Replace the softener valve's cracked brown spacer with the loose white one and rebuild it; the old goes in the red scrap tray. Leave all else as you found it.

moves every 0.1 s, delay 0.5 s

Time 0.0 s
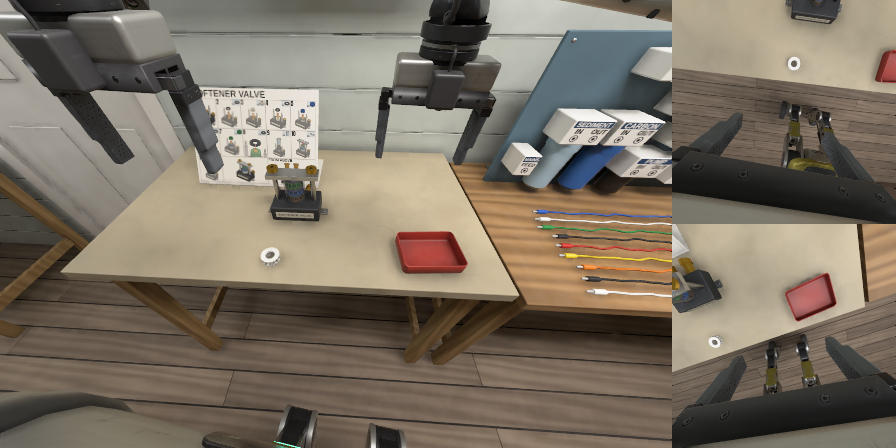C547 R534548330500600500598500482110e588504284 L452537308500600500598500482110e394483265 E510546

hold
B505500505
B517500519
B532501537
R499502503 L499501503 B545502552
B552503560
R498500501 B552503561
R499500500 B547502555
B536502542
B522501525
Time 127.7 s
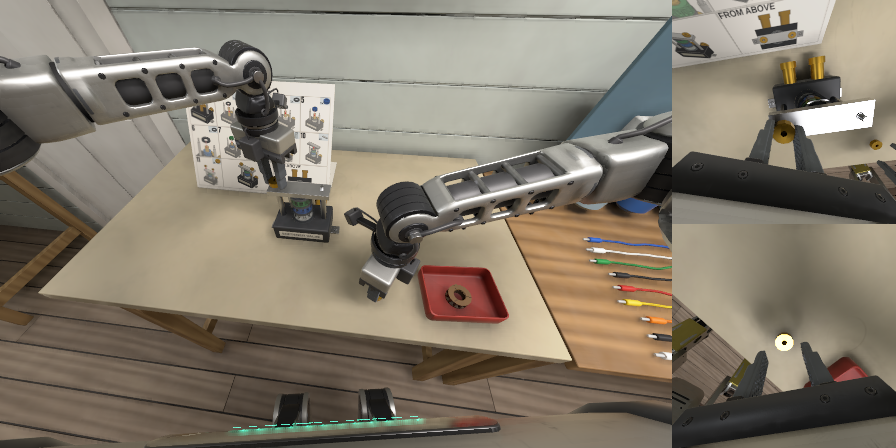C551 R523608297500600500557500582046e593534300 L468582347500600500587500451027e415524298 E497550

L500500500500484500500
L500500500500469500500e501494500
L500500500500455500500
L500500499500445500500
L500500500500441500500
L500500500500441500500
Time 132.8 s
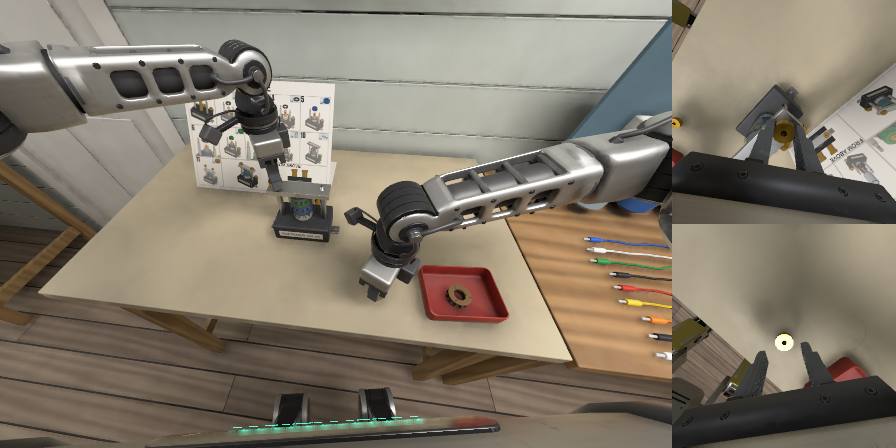C551 R523607297500600500557500582046e593534299 L468582347500600500481500598027e415521298 E497550

L501500500500559500500e499500499
L501500500500559500500
L501501500500558500500
L500500500500551500500
L500500500500540500500
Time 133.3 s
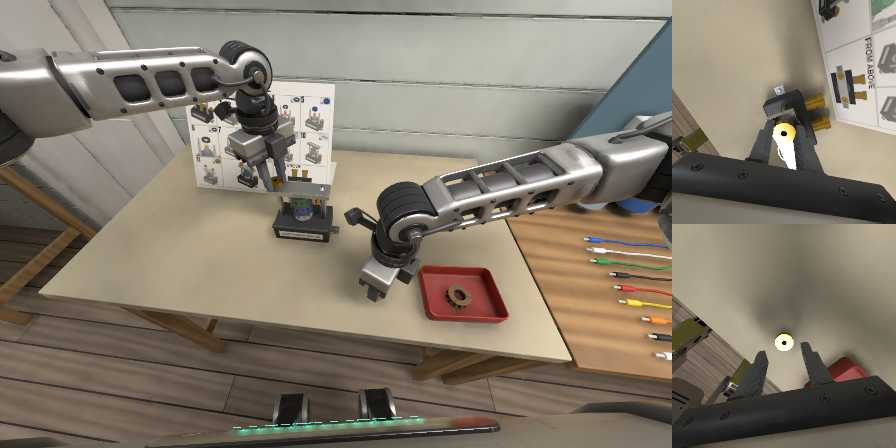C551 R523608297500600500557500582046e593534300 L468582347500600500580500560027e415523298 E497550

L500500500500523500500
hold
hold
hold
L500500500500500500511
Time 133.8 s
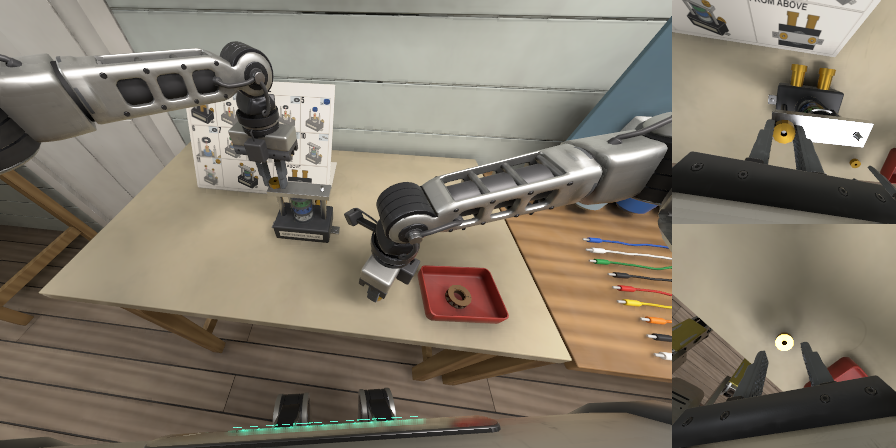C551 R523608297500600500557500582046e593534300 L468583347500600500593500462027e415524298 E497550

hold
hold
hold
L500500500500491500500
L500500500500476500500
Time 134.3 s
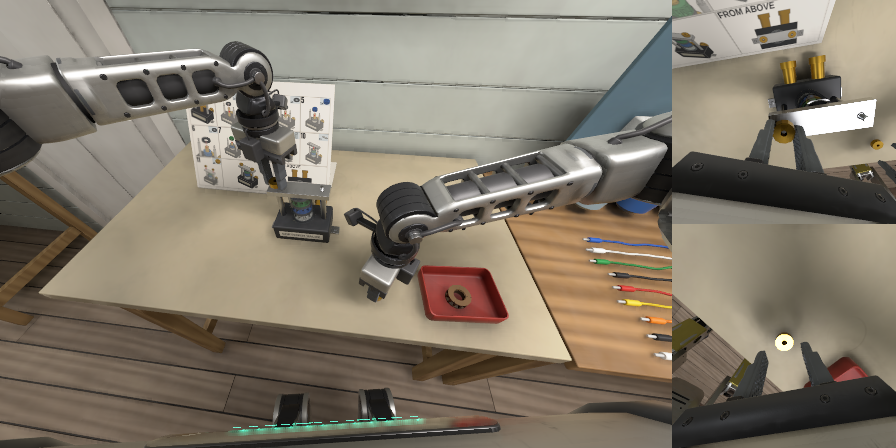C551 R523608297500600500557500582046e593534300 L468583347500600500587500451032e415524298 E497550

L500500500500461500500
L500500500500449500500e501495500
L500500500500443500500
L500500500500441500500
L500500500500441500500
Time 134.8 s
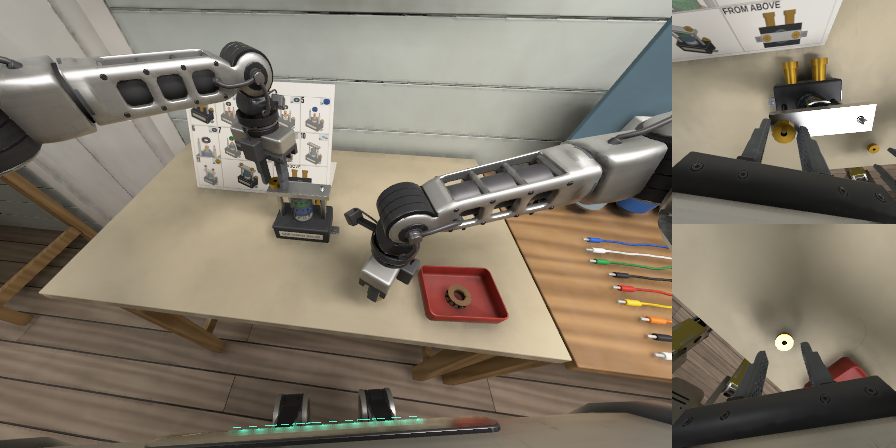C551 R523608297500600500557500582046e593534300 L468583347500600500594500466038e415524298 E497550

L500500500500441500500
L500500500500441500500
L500500500500441500500
L500500500501441500500e500493499
L500500500501441500500
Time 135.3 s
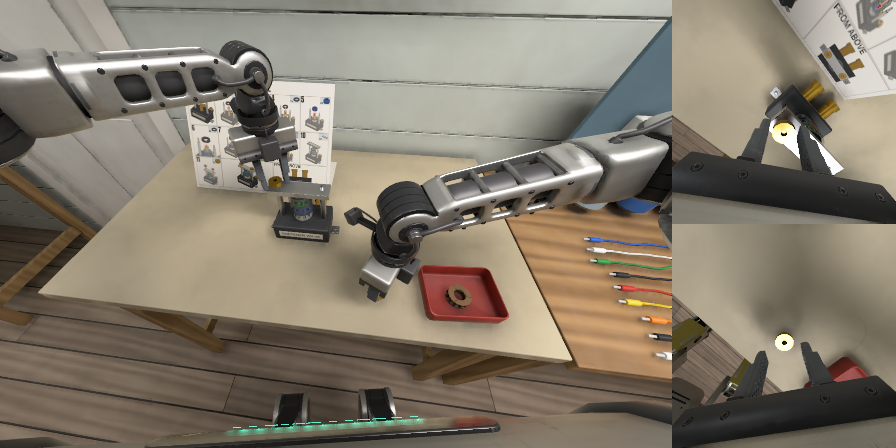C551 R523607297500600500557500582046e593534300 L468583347500600500577500564038e415522298 E497550

L500500500500441500500
L500500500500441500500
L500500500500441500500
L500500499500441500500
L500500500500440500500
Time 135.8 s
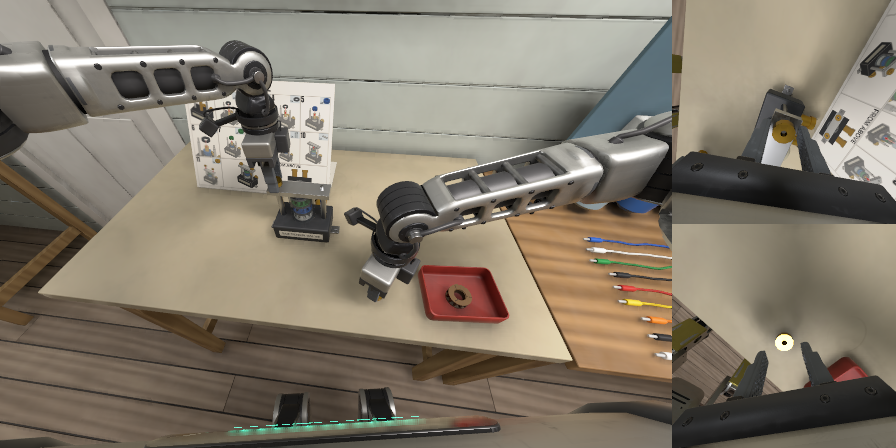C551 R523607297500600500557500582046e593534300 L468582347500600501476499597038e415520298 E497550

L500500500500440500500e502494500
L500500500500441500500
L500500500500441500500
L500500500500441500500
L500500500500441500500
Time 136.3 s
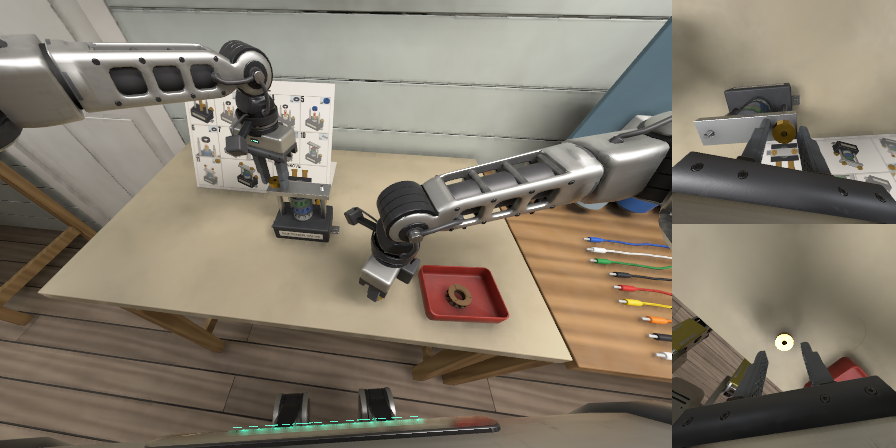C551 R523607297500600500557500582046e593534300 L468582347500600500402500520038e416519298 E497550

L500500500500441500500
L500500500500441500500e503492500
L500500500500446500500
L500500500500454500500
L500500500500469500462
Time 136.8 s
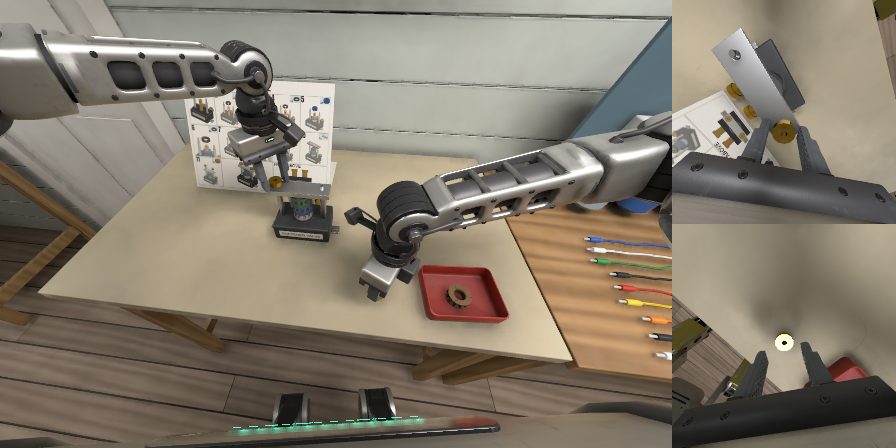C551 R523607297500600500557500582046e593534300 L468582347500600500439500421038e416516298 E497550

L500500500500486500500
hold
hold
L500500500500509500500
L500500500500524500500
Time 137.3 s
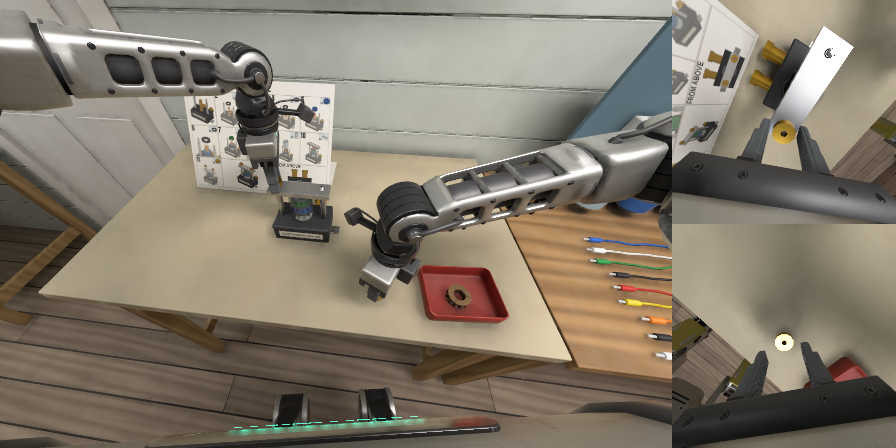C551 R523608297500600500557500582046e593534300 L468583347500600500524500403027e417513297 E497550

L500500500500539500500
L500500500500551500500
L500500500500557500500
L500500500500559500500
L500500500500559500500
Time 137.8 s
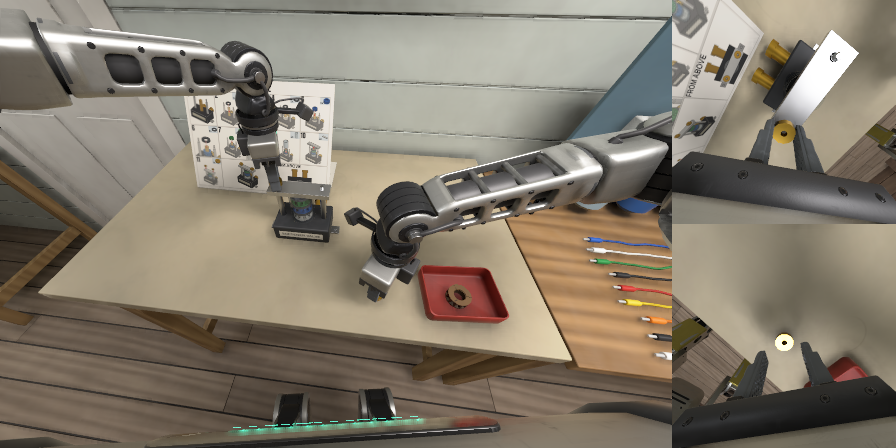C551 R523608297500600500557500582046e593534300 L468583347500600500511500401027e417514297 E497550

L500500500500559500500
L500500500500559500500e499503500
L500500500500559500500
L500500500500559500500
L500500500500559500500
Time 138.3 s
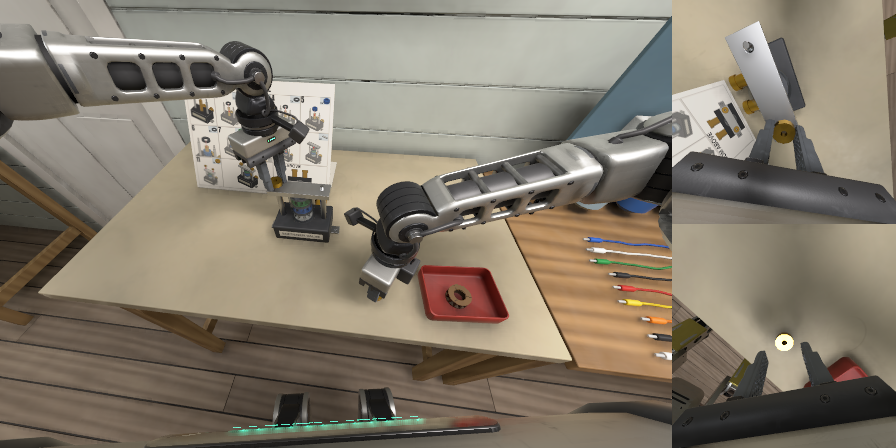C551 R523608297500600500557500582046e593534299 L468583347500600500419500441027e416517298 E497550

L500500500500559500500
L500500500500560500500e500501500
L500500500500560500500
L500500500500559500500
L500500500500559500500
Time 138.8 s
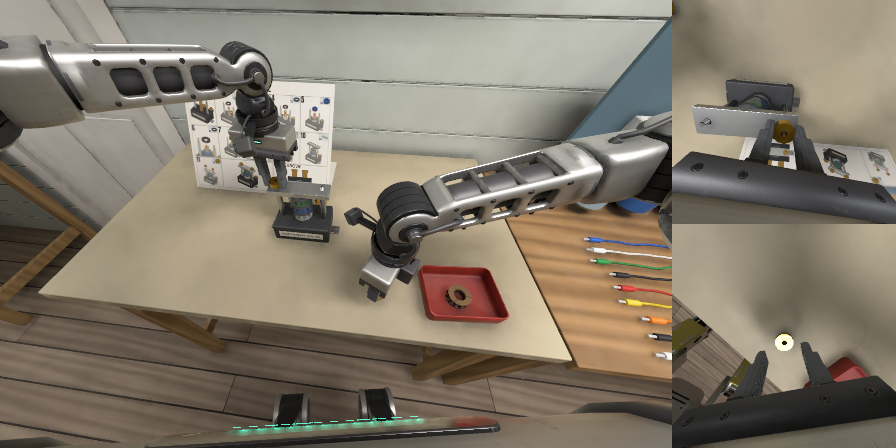C551 R523608297500600500557500582046e593534300 L468583347500600500411500547027e416520298 E497550

L500500500500559500500
L500500500500559500500
L500500500500559500500
L500500500500560500500e500500500
L500500500500560500500
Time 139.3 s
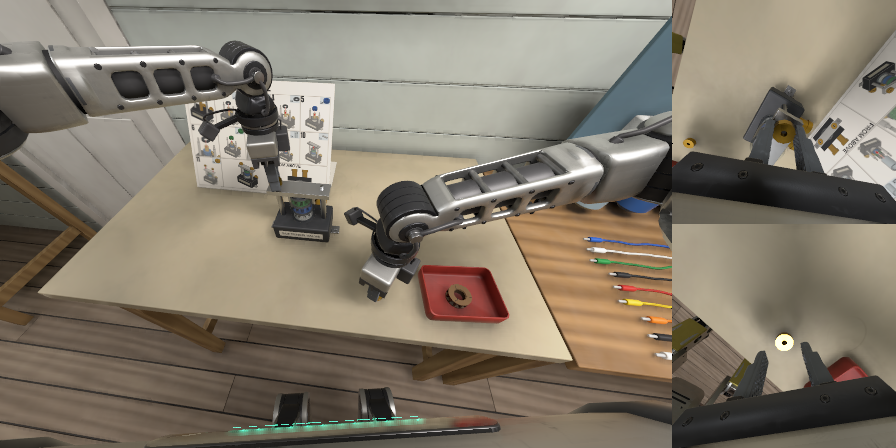C551 R523607297500600500557500582046e593534299 L468583347500600500504500600027e415521298 E497550

L500500500500559500500
L500500500500559500500
L500500500500554500500
L500500500500546500500
L500500500500532500500
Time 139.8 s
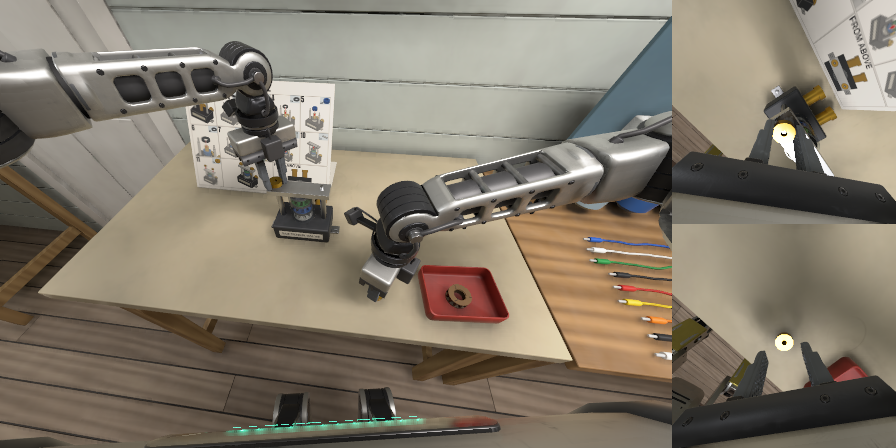C551 R523607297500600500557500582046e593534300 L468583347500600500592500540027e415522298 E497550

L500500500500514500500
hold
hold
L500500500500500500511
hold
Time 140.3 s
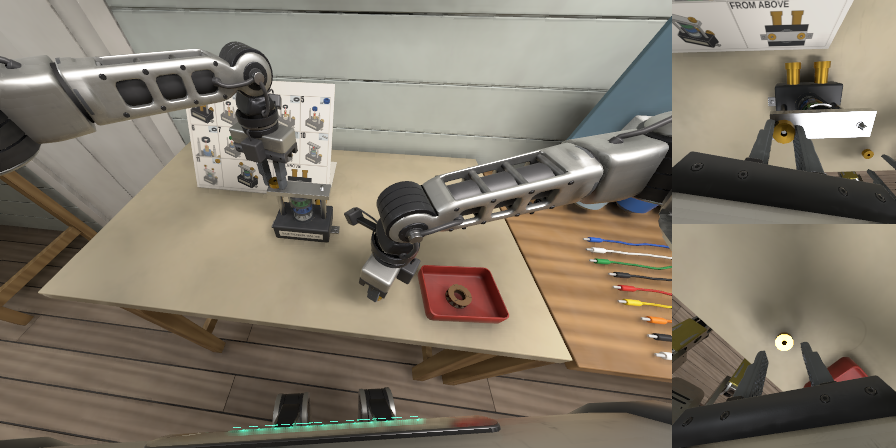C551 R523607297500600500557500582046e593534300 L468583347500600500588500453027e415524298 E497550

hold
hold
R500501500 L501500500500498500500
R500506500 L500500500500490500500
R500513501 L500500500500480500500
R500519500 L500500500500464500500e501494500
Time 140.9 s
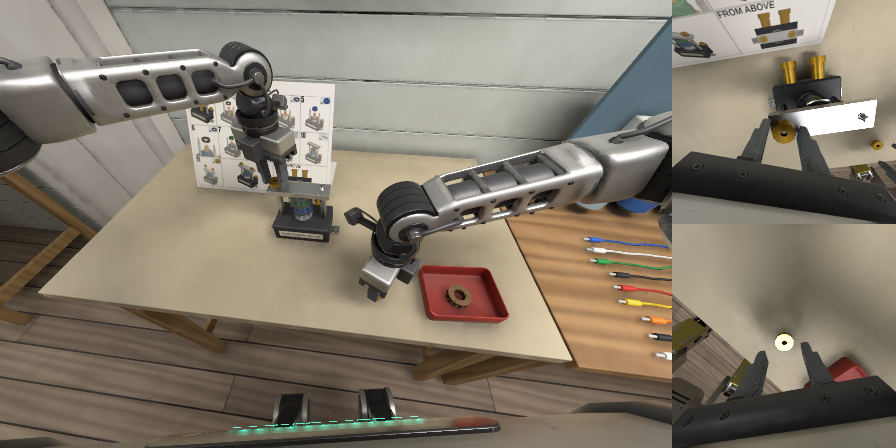C551 R523607297500600500557500582046e593534300 L468583347500600500587500451038e415524298 E497550

R500521500 L500500500500450500500
R501517500 L500500500500443500500
R500511500 L500500500500442500500
R500506500 L500500500500442500500
R500503500 L500500500500442500500
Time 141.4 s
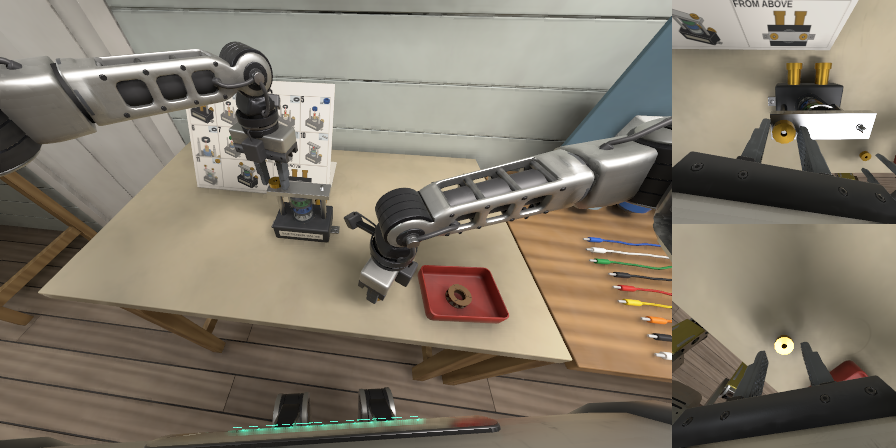C551 R523612297500600500557500582046e592537300 L468583347500600500598500481038e415523298 E497550

L500500500500443500500
L500500500500443500500
L500500500500442500500
L500500500500442500500e500494499
L500500500500443500500
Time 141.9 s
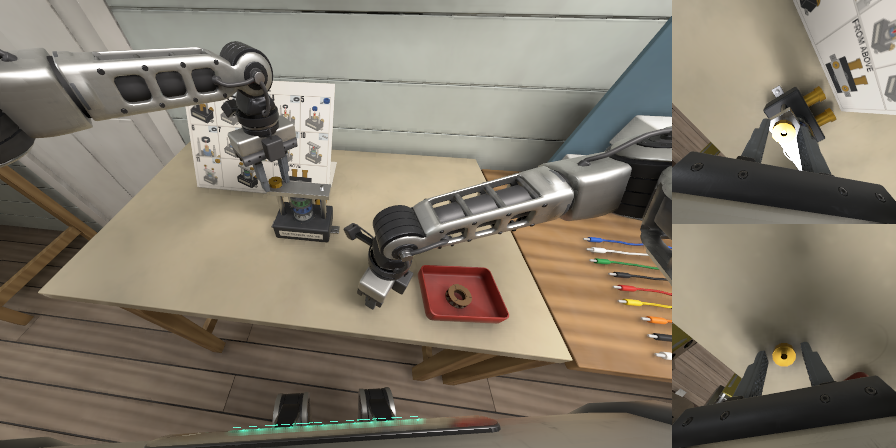C551 R523618297500600500557500582046e591540300 L468583347500600500563500578038e415522298 E497550

L500500500500443500500
L500500500500442500500
L500500500500442500500
L500500500500442500500
L500500500500442500500
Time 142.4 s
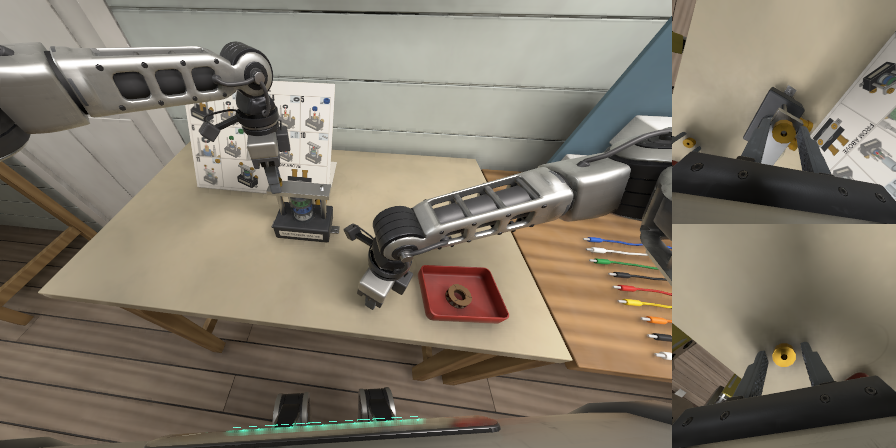C551 R523618297500600500557500582046e591540300 L468583347500600500461500592038e416520298 E497550

L500500500500443500500e502493500
L500500500500443500500
L500500500500442501500
L500500500500445500500
L500500500500457500500
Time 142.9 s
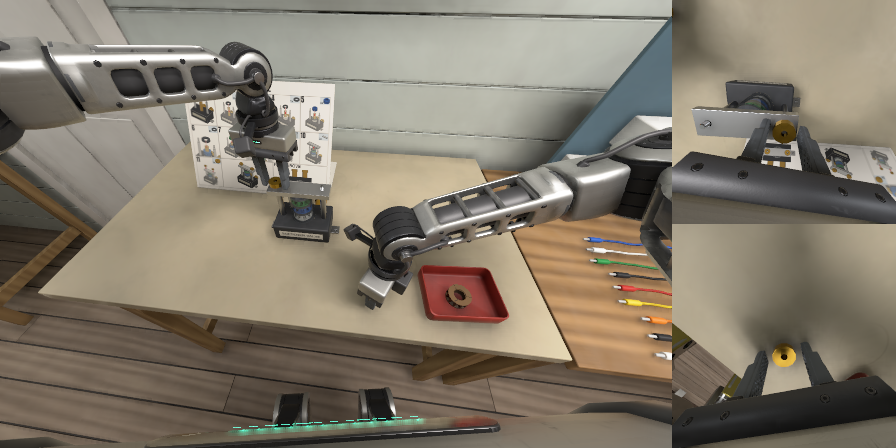C551 R523618297500600500557500582046e591540299 L468583347500600500400500507038e416519298 E497550

L500500500500471500462
L500500500500486500500
L500500500500496500500
hold
L500500500500503500500
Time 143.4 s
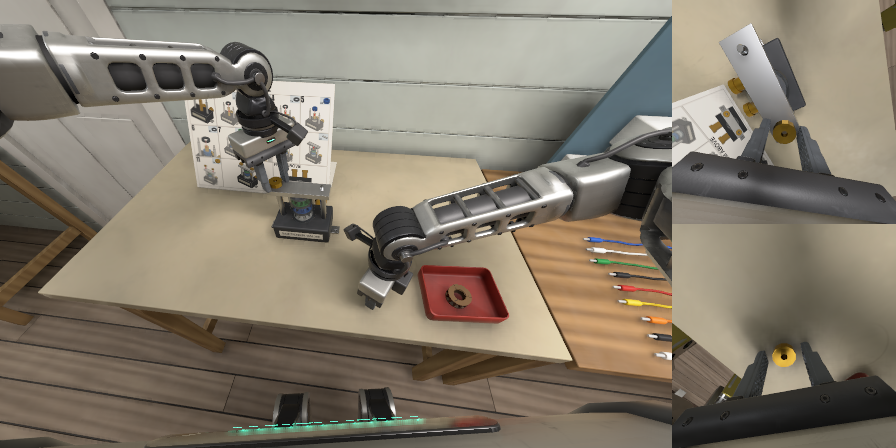C551 R523618297500600500557500582046e591540300 L468583347500600500440500420038e416516298 E497550

L500500500500515500500
L500500500500530500500
L500500500500544500500
L500500500500554500500
L500500500500558500500
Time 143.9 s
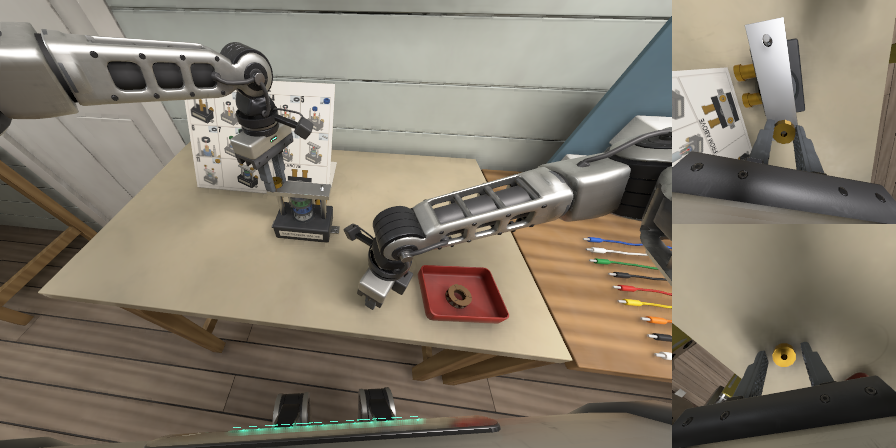C551 R523618297500600500557500582046e592540300 L468583347500600500450500414027e416516298 E497550

L500500500500559500500e500500500
L500500500500560500500
L500500500500560500500
L500500500500559500500
L500500500500559500500
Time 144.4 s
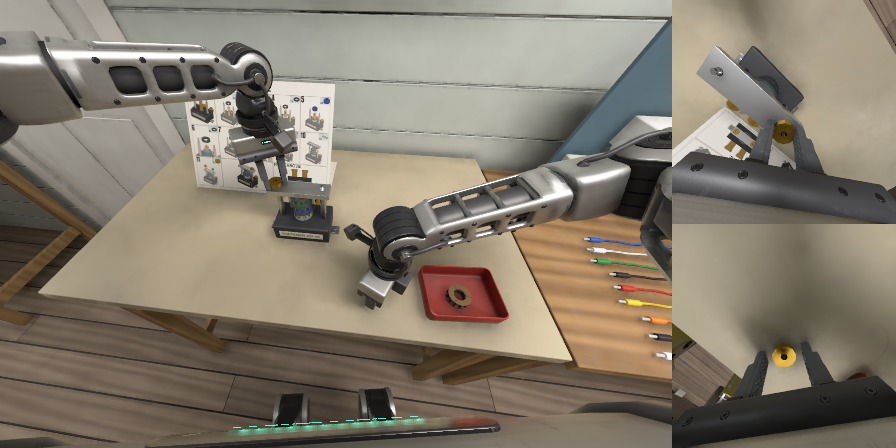C551 R523618297500600500557500582046e591540299 L468583347500600500402500480027e416519298 E497550

L500500500500559500500
L500500500500559500500
L500500500500559500500
L500500500500559500500
L500500500500560500500e500500500
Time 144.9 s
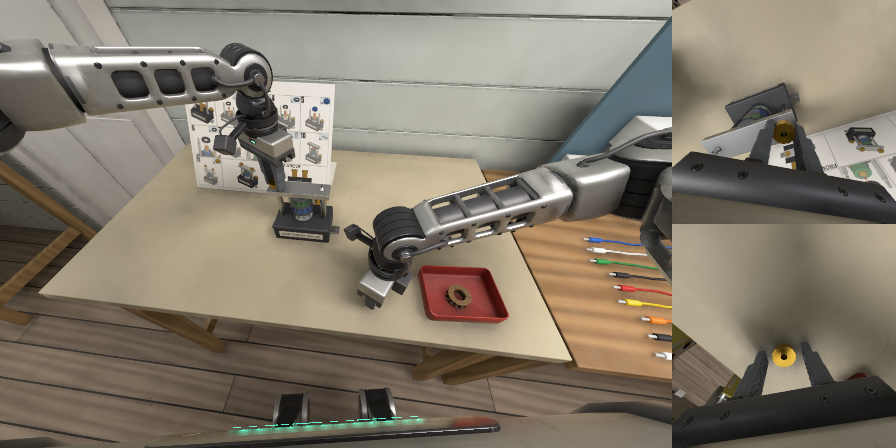C551 R523619297500600500557500582046e591540299 L468583347500600500440500580027e415520298 E497550

L500500500500558500500
L501500500500549500500
L500500500500538500500
L500500500500523500500
hold
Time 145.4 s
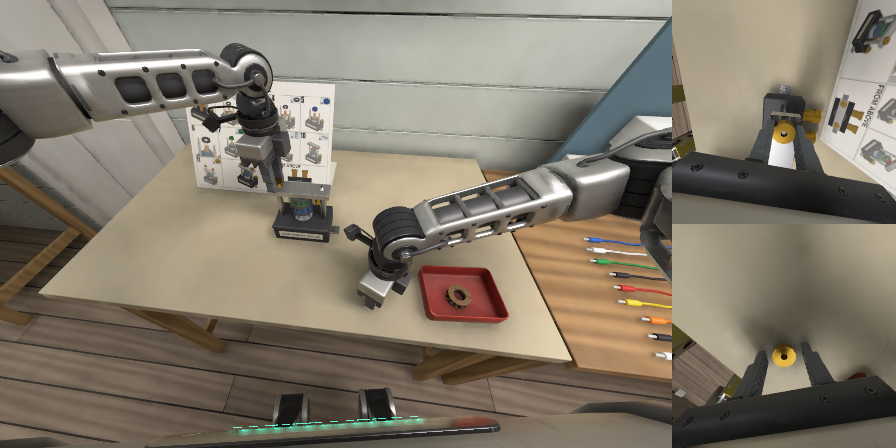C551 R523619297500600500557500582046e591541299 L468583347500600500545500589027e415522298 E497550

hold
hold
R500500500500500500460 L501500500500502500519
R500500500500500500460
R500500500500500500471 L500500500
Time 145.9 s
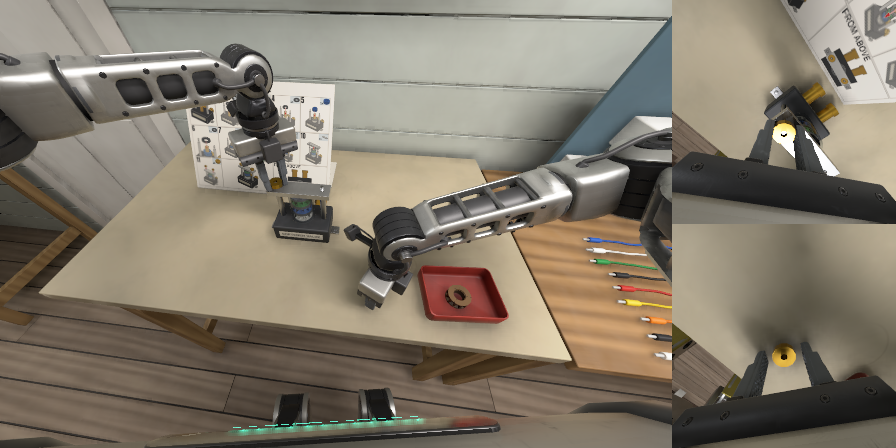C551 R523619297500600500557500582046e591541300 L468583347500600500586500552027e415523298 E497550

hold
R500495500 L500495500
R500488500 L500485500
R499475503500501500500 L494479500
R496459506499503500500 L483478499
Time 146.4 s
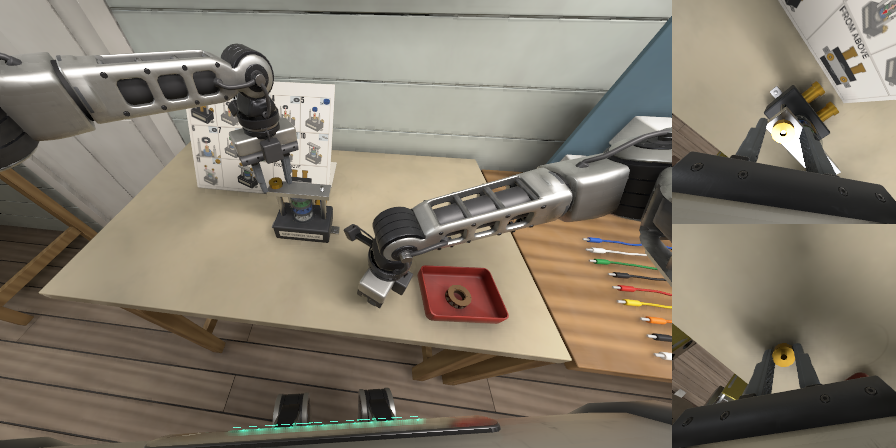C551 R523619297500600500557500582027e591541299 L468583347500600500586500550046e415523298 E497550

R491450513499504500500e495469505 L468483499
R485449523500505499500 L451490499
R479453532500505499500 L440497499
R476458537500505500500 L437500498e467500476
R474464541500505500500 L438501498e471499476
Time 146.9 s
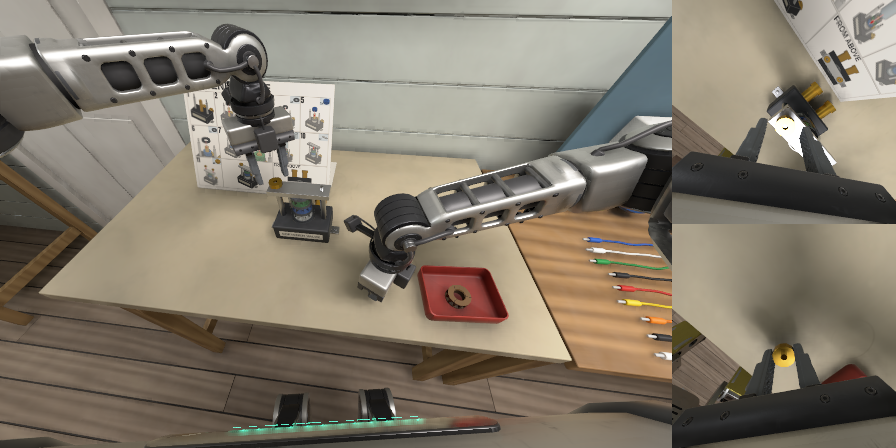C551 R522608298500600500558500581027e592535300 L465576347500600500587500550046e413520297 E497550

R472469544500505500500 L440501499
R470474547501505500500 L448501499
R469479548501505500500 L463501499
R472487546501504500500 L480500500
R476498540501504501500 L493500500
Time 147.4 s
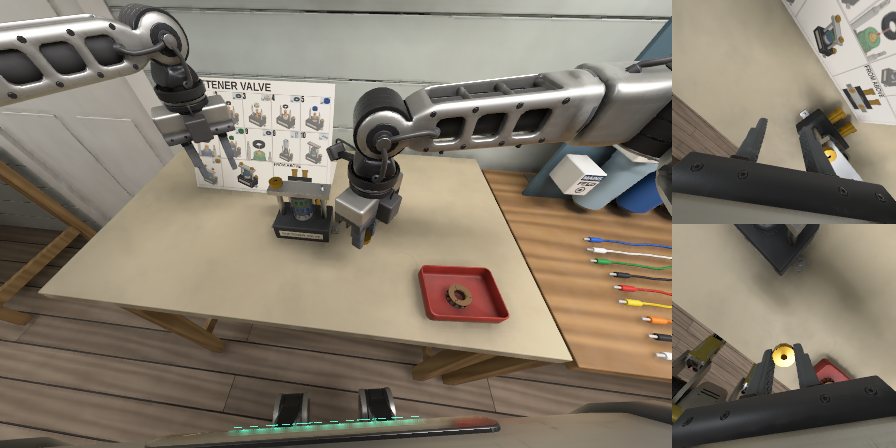C551 R511583316500600499566500575027e582521304 L434573346500600500587500550046e396519285 E497550

R483508528
R493515513501501500500 L500500500
R499515503
hold
hold
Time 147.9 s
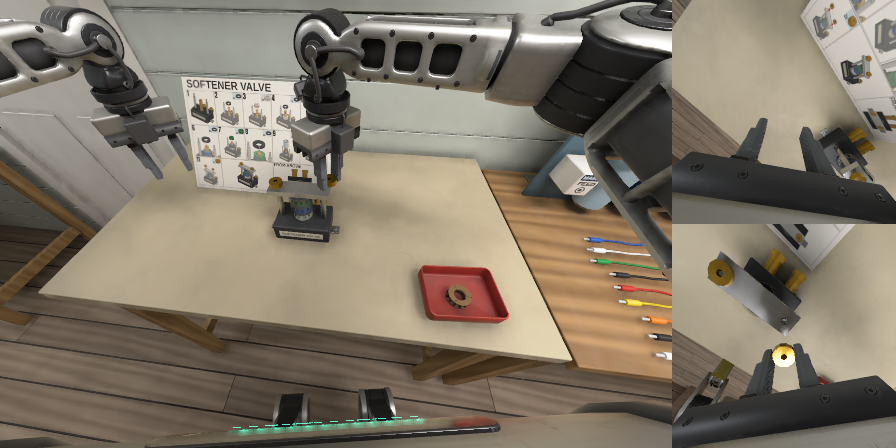C551 R496574340500600499572501569027e560519308 L417573346500600500587500550046e390520279 E497550

hold
R501504500
R501508500
R501510500
R500509500
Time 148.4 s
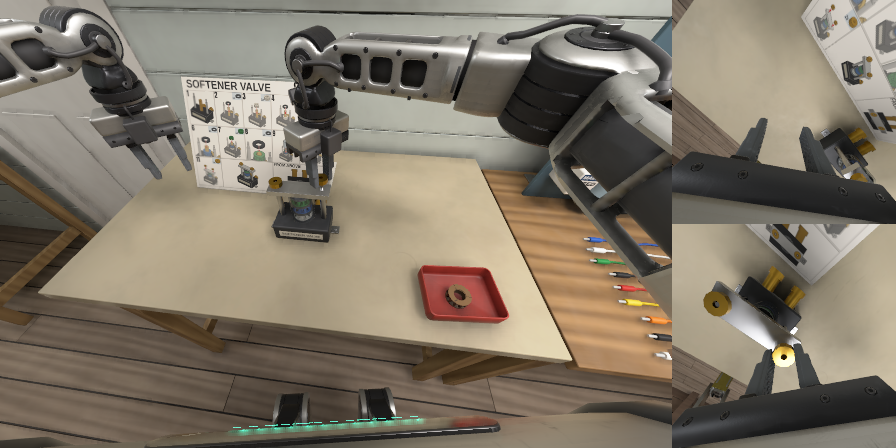C551 R494578344500600500573500569027e557522309 L417573346500600500587500550046e390520279 E497550

hold
L500500500
hold
hold
R500503501501517500500
R500503501501535500500
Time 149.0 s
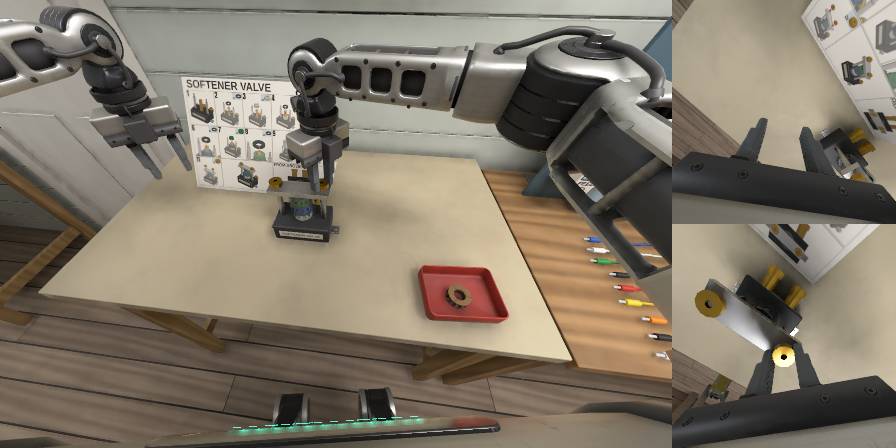C551 R494582344500600500573500569027e557524309 L417573346500600500587500550046e390520279 E497550

R500503501500548500500
R500503501500555500500
R500503501500559500500
R500503501500560500500e498494500
R500503501500560499500
R501503501500560499500
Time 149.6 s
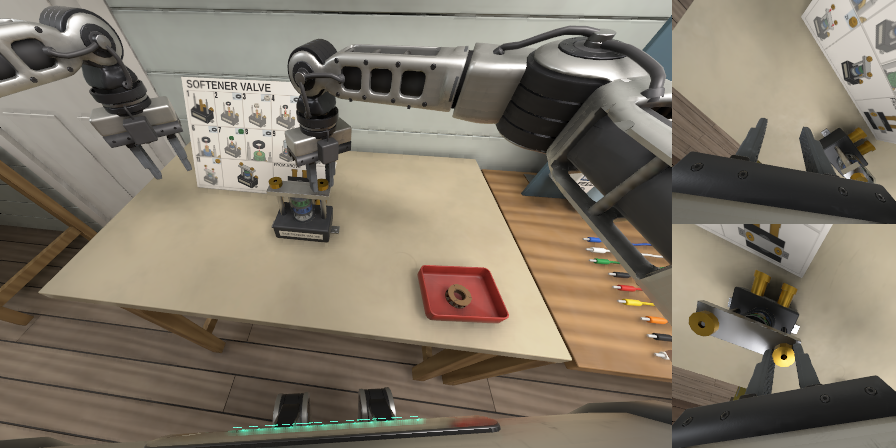C551 R494582344500600500595500531027e557523309 L417573346500600500587500550046e390520279 E497550

R501503501500560500500
R501503501500560500500
R501503501500560499500
R501503501500560499500
R501503500500560500500
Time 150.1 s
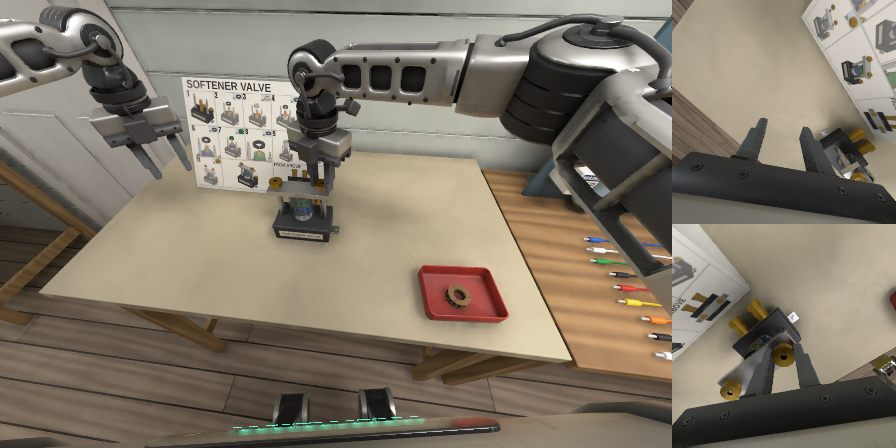C551 R494582344500600500570500429027e557521309 L417573346500600500587500550046e390520279 E497550

R501503500500560500500
R501503500500560499500
R501503500500560499500
R501503500500560500500e499494499
R501503500500560500500
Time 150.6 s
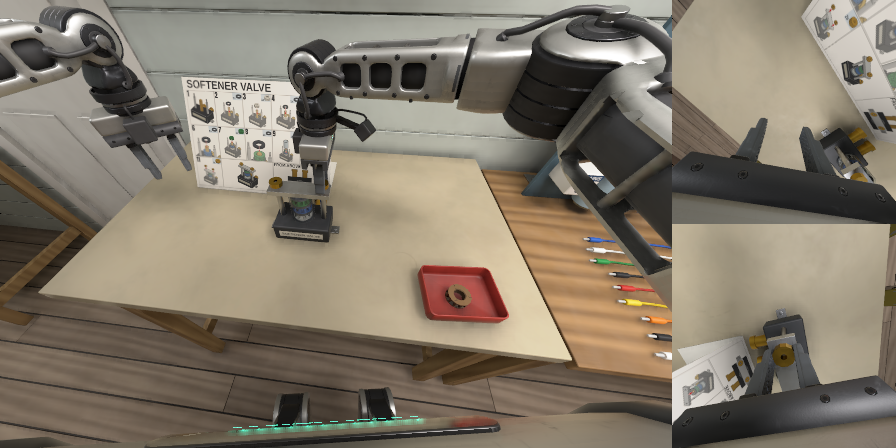C551 R494582344500600500466500406027e557519309 L417573346500600500587500550046e390520279 E497550

R500503500499560500500
R500503500499560500500
R500503500500560500500
R500503500500560500500
R500503500500560500500
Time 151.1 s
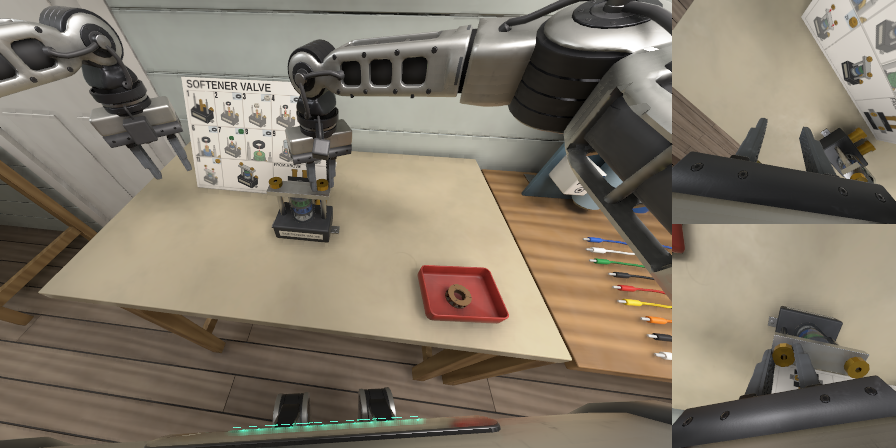C551 R494582344500600501401500490027e556516308 L417573346500600500587500550046e390520279 E497550

R500503500500558500500e496491498
R500503500500551500500
R500503500500542500500
R500503500500524500500
R500503500500508500500
